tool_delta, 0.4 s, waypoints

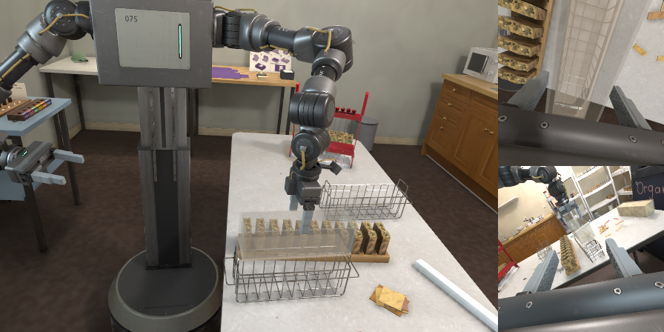R -406 406 741, 99 5 -15, -16 24 -96, 70. L 164 503 736, 0 100 0, 16 0 -99, 90. Base. Camera 750, 3 44 90, 100 -7 0

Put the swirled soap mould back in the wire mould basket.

R500499500 L503499505500500501488 B500500500
